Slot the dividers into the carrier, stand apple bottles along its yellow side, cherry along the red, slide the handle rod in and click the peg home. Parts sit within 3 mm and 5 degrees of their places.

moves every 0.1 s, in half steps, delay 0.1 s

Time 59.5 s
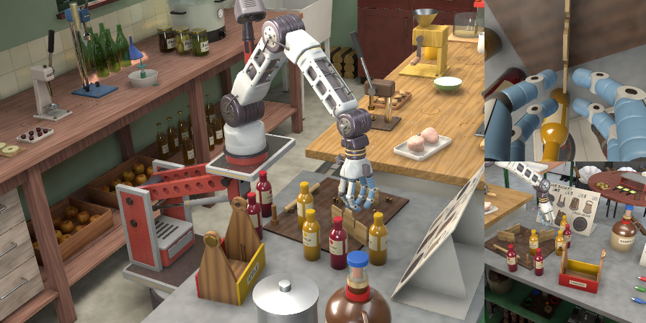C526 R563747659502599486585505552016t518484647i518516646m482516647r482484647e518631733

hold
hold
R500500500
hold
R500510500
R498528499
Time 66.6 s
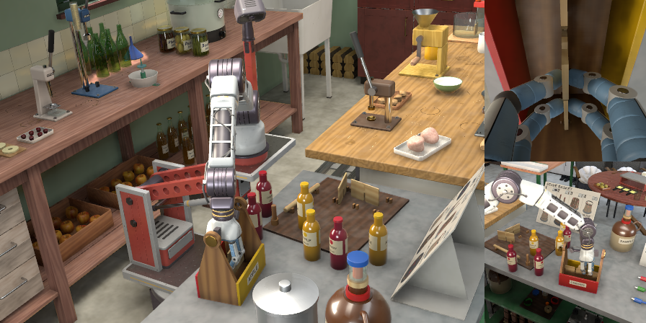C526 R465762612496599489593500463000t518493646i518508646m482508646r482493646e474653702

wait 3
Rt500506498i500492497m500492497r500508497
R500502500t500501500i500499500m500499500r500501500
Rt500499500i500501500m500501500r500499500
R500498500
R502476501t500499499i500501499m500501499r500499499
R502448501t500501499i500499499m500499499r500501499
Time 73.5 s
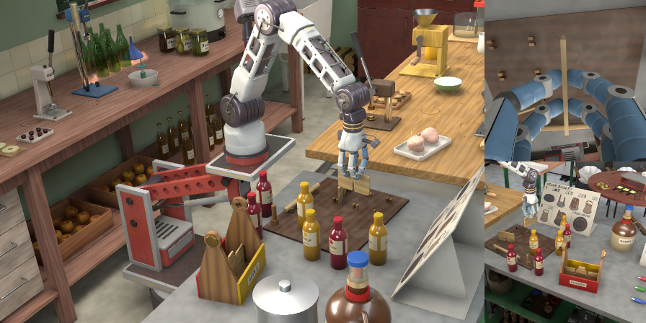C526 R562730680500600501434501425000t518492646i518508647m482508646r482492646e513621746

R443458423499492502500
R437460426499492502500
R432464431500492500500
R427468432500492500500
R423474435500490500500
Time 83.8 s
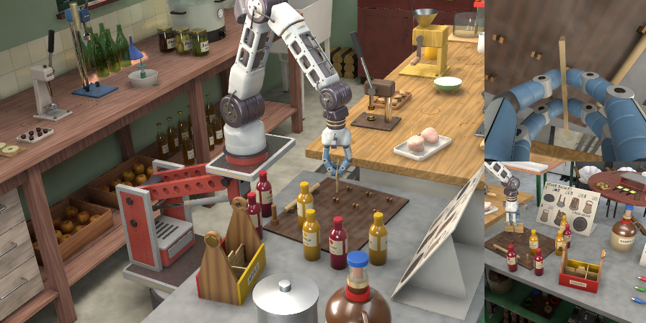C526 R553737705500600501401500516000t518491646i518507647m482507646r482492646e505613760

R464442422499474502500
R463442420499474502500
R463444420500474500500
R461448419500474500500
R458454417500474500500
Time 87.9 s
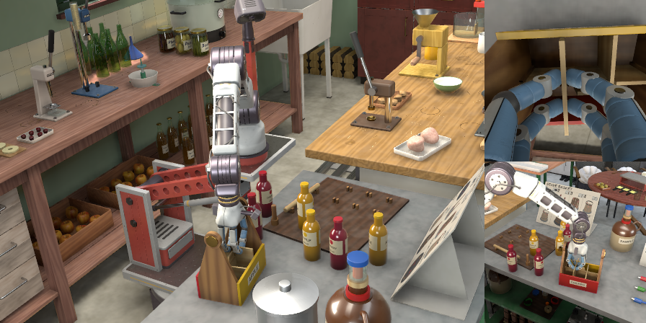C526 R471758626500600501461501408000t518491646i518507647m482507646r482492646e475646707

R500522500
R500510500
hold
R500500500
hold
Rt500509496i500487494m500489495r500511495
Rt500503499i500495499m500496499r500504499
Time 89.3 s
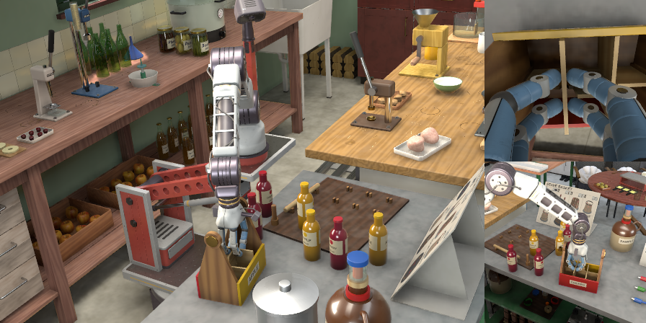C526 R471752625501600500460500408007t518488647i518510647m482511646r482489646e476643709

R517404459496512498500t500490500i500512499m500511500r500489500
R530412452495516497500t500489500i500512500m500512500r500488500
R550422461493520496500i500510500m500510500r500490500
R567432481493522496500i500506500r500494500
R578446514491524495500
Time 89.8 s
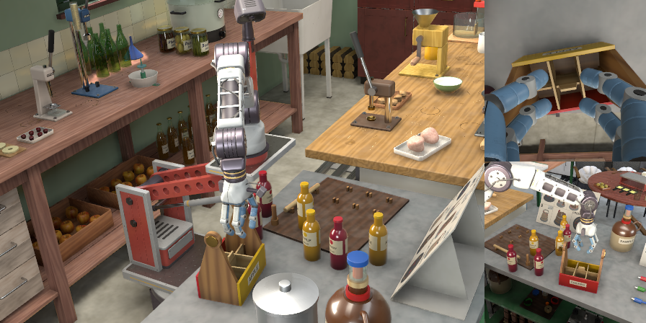C526 R482729616502600495446497416036t518474647i518526647m482525646r482474646e480641711

R584460542492526494500
R583474566492526494500
R576484578492526494500
R566492589493526492500
R558500592493526492500
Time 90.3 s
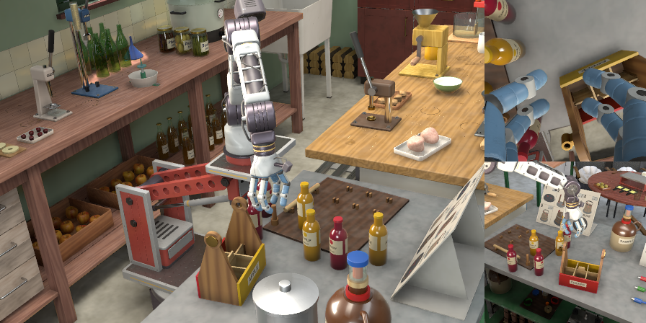C526 R503722633506599486427494432037t518474647i518527647m482527646r482473646e488625729

R554504596493524492500
R553506598493524492500
R553506598494524490500
R553508598494524490500
R554508596496522491500
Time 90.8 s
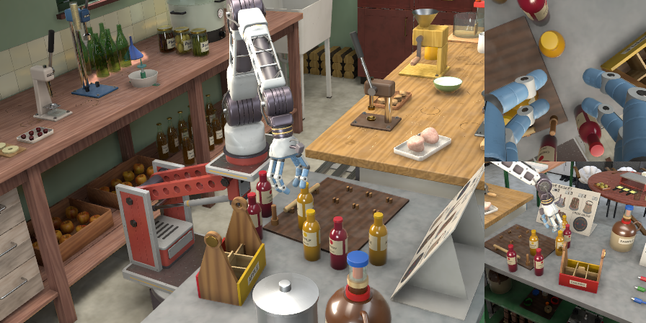C526 R517724659509597477413496451037t518474647i518527647m482527646r482473646e491613752

R552510590496522491500
R544508575496518491500
R532508555497514494500
R516504529
R504502509
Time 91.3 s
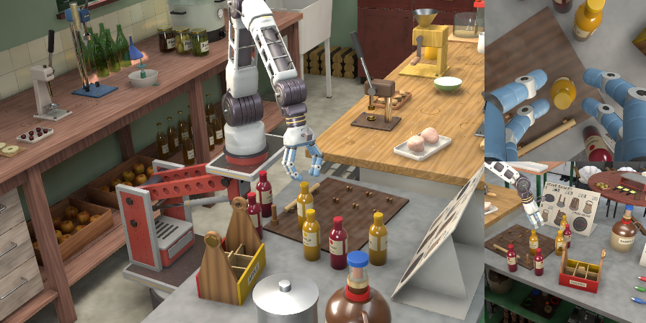C526 R527726676511595471407500464037t518474647i518527647m482527646r482473646e491609764

hold
hold
R500500500
hold
R500510500
R502528501
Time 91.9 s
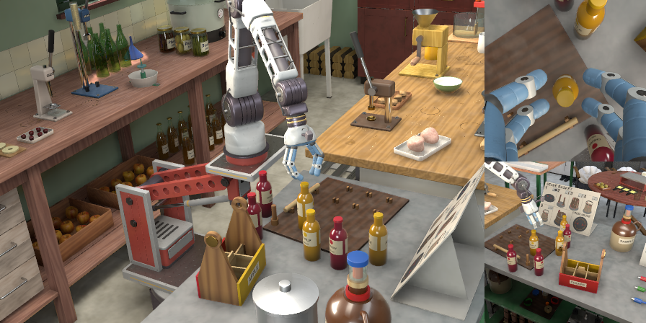C526 R527726676511595472407500464037t518474647i518527647m482527646r482473646e491609764

R502542501
R500544500
R500536500t500504500i500497500m500497500r500503500
R500528500t500507500i500493500m500494500r500506500
R500518500t500510500i500490500m500491500r500509500
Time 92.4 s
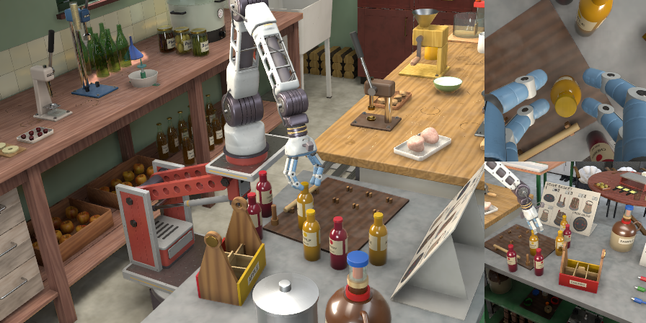C526 R528736676511595472407500464033t518476647i518525647m482525646r482474646e494611758

R500510500t500505500i500489500m500489500r500511500
Rt500505500i500495500m500496500r500504500
Rt500502500m500499500r500501500
Rt500507497i500492496m500489496r500510496
Rt500515493i500478490m500475489r500523490
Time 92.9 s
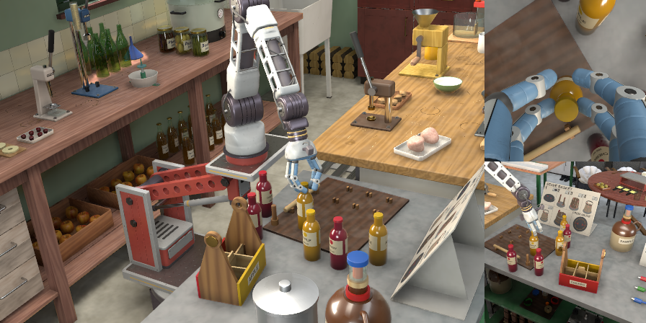C526 R528738676511595472407500464014t518485647i518515646m482520647r482482647e494612757

Rt500522488i500468481m500464480r500534481
Rt500518490i500474484m500462478r500536479
R500494500t500511495i500485492m500470486r500528486
R500488500t500503498i500495498m500480492r500519492
R499476497500502500500t500496501i500505502m500490497r500509497
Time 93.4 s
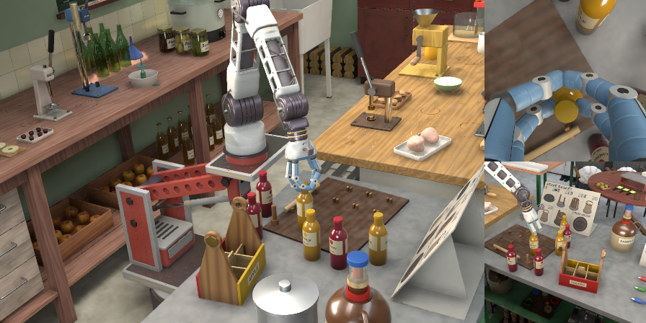C526 R528737676511595472407500464000t518493643i518504642m482518646r482484646e494612758

R497464494t500492502i500511503m500496498r500503499
R491452486i500510503m500495498
R487440477t500505498i500494497m500482493r500517493
R484430467500502500500t500518491i500476487m500468484r500531484
R479428455t500522488i500470481m500462477r500538477
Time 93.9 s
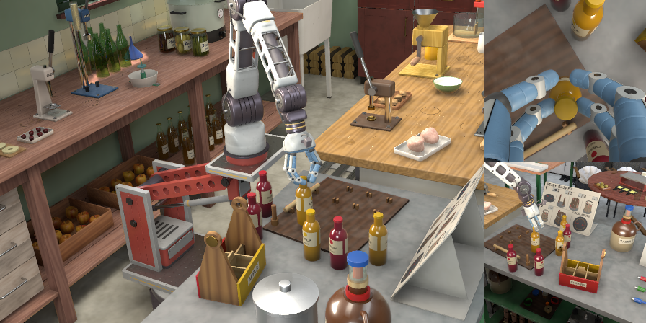C526 R526726672511595472406500465001t518491643i518507642m482517647r482482647e491610762

R474428446502504501500t500513492i500481488m500466480r500534480
R470428437t500506497i500490496m500474488r500526488
R468432431500504500500t500499500i500500501m500484493r500516493
R466438428500506500500t500493503i500509504m500494498r500506498
R464446422500508500500t500491503i500511504m500496499r500504499
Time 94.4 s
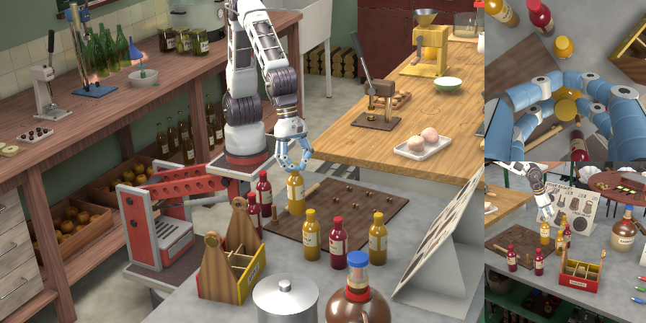C526 R518709656510595471405500468000t518491643i518505642m482517646r482482646e489611757

R462454417500508500500t500498501i500503501m500490496r500511496
R461464416500508500500t500512495i500484492m500474488r500526488
R456472416500508500500t500523487i500470481m500462477r500538477
R451480420500510500500t500519489m500462477r500538477
R446490426500510500500t500510495i500486492m500470484r500530484
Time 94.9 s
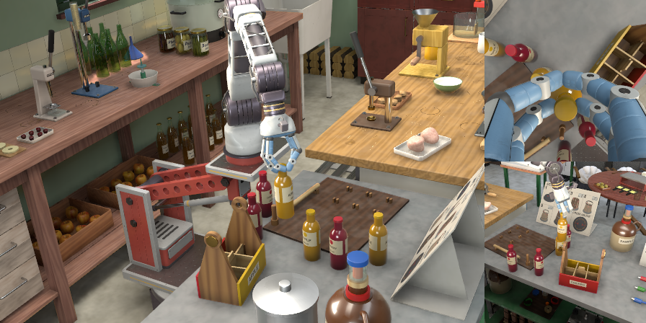C526 R508700635508595471403501475000t518493642i518503640m482517646r482483646e488616745

R441500440499510502500t500503499i500496499m500479491r500521491
R437510456499508502500t500496502i500505503m500489496r500511496
R437516478500508500500t500491503i500512505m500497499r500503499
R439524495500506500500
R448524509500504500500t500505497i500494496m500481492r500518492
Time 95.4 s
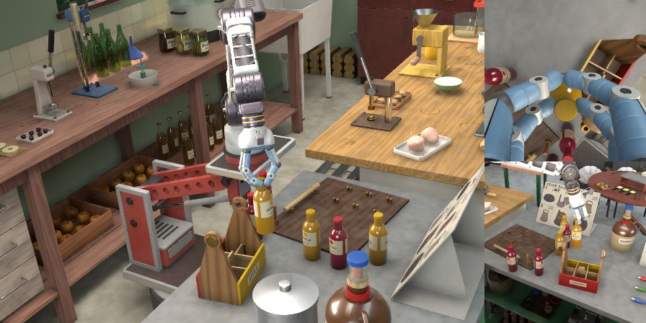C526 R491703621506595471401501484008t518486644i518511644m482518647r482482647e482622733

R459522517500504500500t500519491i500475486m500467483r500532483
R470516518t500522488i500470481m500462477r500538477
R481510515t500513493i500482489m500466480r500534480
R489504508t500506497i500491496m500475488r500526488
Rt500499501i500500501m500484494r500516494
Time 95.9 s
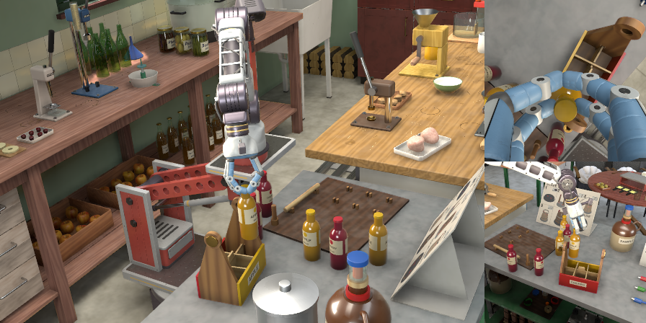C526 R482708624505595470401501486000t518493641i518503640m482516646r482483646e480621735

Rt500492503i500510504m500494498r500506498
Rt500491503i500512505m500497499r500504499
Rt500498501i500503502m500490496r500511496
R499496502t500513495i500484492m500474488r500526488
Rt500523487i500469480m500462477r500538477
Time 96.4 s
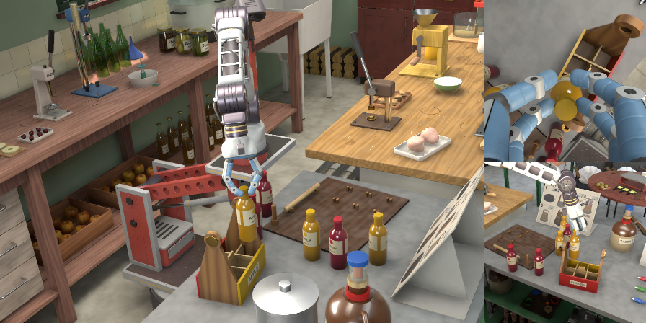C526 R482709624505595470401501486011t518485645i518513645m482518647r482482647e480621735

Rt500519489i500474483m500462477r500538477
Rt500514492i500480488m500464479r500536479
Rt500507496i500489494m500472486r500528486
Rt500501499i500498499m500481492r500519492
Rt500494502i500507503m500491496r500509496
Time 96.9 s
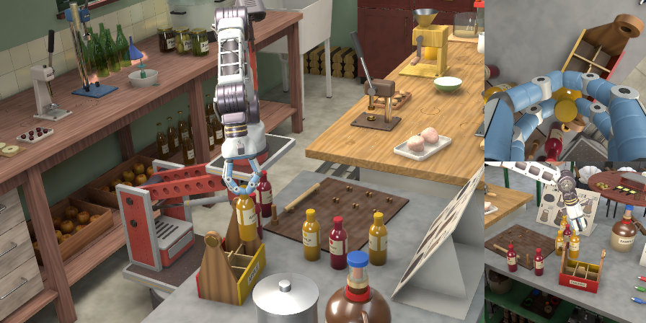C526 R482709625505595470401501486000t518493642i518504640m482517646r482483646e480621735

Rt500490503i500513505m500496498r500503498
Rt500492503r500504499
Rt500504499i500495498m500484494r500515494
Rt500518492i500477488m500470485r500530485
Rt500524487i500468480m500462477r500538477
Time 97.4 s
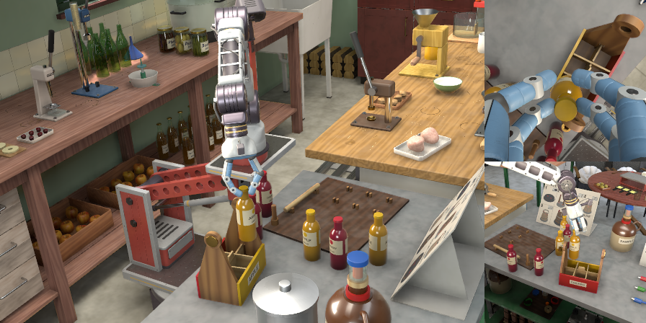C526 R482709625505595470401501486005t518488643i518510643m482517647r482482647e480621735

Rt500516491i500478486
Rt500510495i500486492m500469483r500531483
Rt500503499i500494498m500478490r500523490
Rt500496501i500504502m500487495r500513495
Rt500490503i500513505m500497499r500503499
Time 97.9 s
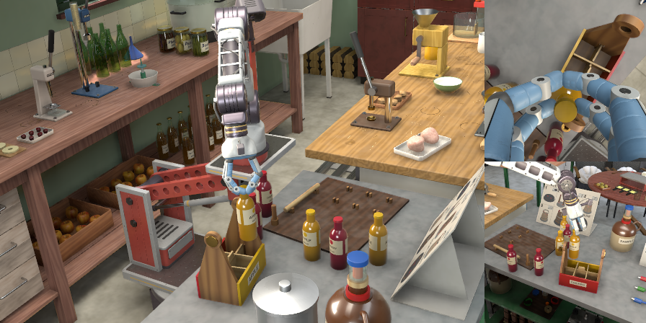C526 R482709625505595470401501486000t518492642i518504640m482517646r482483646e480621735

hold
Rt500504499i500495498m500482493r500518493
Rt500519491i500475486m500468483r500532483
Rt500523488i500469481m500462477r500538477
Rt500515492i500479487r500537478
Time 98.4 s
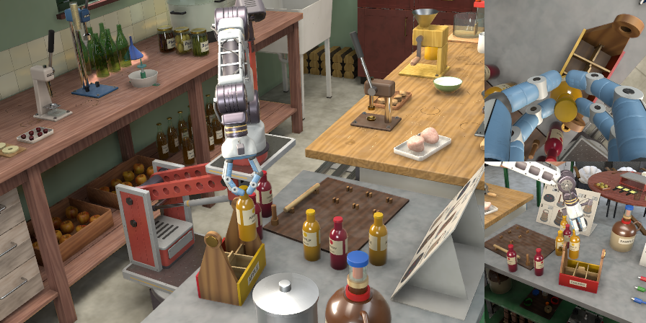C526 R482709625505595470401501486000t518493641i518504640m482517646r482483646e480621735

Rt500509496i500488494m500470485r500529485
Rt500502499i500497499m500479491r500520491
Rt500495502i500506503m500489496r500511496
Rt500490503i500513505m500497499r500503499
hold
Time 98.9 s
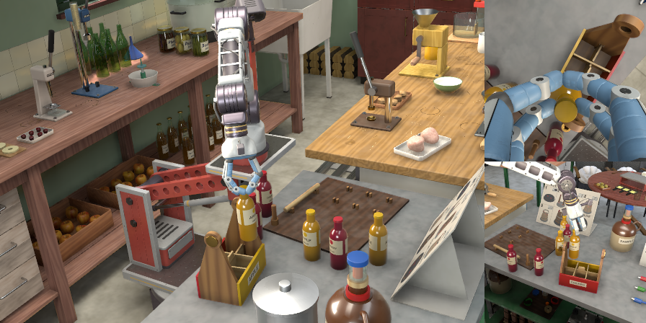C526 R482709625505595470401501486001t518490643i518507642m482517647r482482646e480621735

Rt500505498i500494497m500482492r500518492
Rt500519491i500475486m500467482r500532483
Rt500523488i500469481m500462477r500538477
Rt500515492i500479487r500537478
Rt500510495i500485492m500468483r500532483
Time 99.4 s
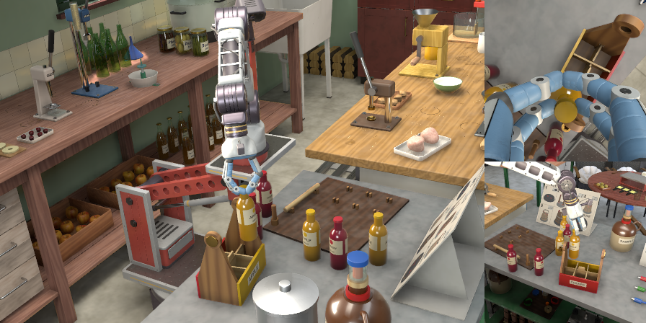C526 R482709625505595470401501486000t518493641i518503639m482517646r482484646e480621735

Rt500504498i500494497m500476489r500523489
Rt500497501i500503502m500486495r500514495
Rt500490504i500513506m500496499r500504499
Rm500496498r500503499
Rt500497501i500505502m500492497r500507497
Rt500512494i500484492m500477489r500523489
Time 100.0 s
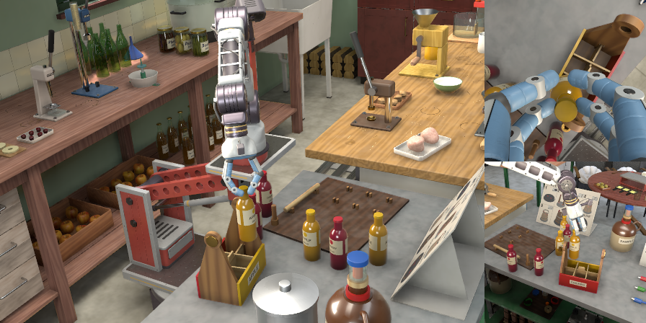C526 R482709625505595470401501486014t518484645i518514645m482519647r482482647e480621735

Rt500522489i500470482m500464480r500536480
Rt500520489i500472482m500462477r500538477
Rt500510495i500485492m500468483r500531484
Rt500503499i500494498m500477490r500522490
R500502504t500497502i500503502m500487495r500513495
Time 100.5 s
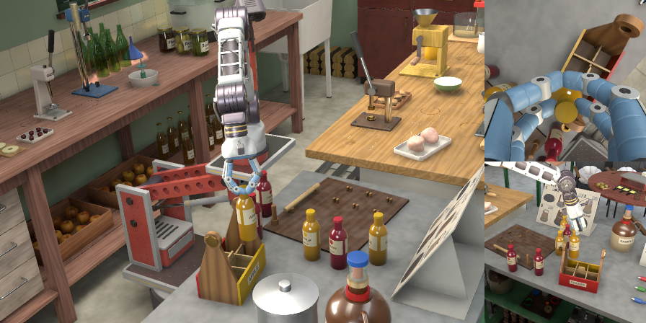C526 R482709625505595470401501486000t518493641i518504640m482517646r482484646e480621735

R499510506t500490504i500512505m500497499r500503499
R499516506
R497518505t500502499i500498499m500485494r500515494
R498522508t500517492i500478488m500470485r500529485
R498526508t500524487i500469480m500461476r500538477
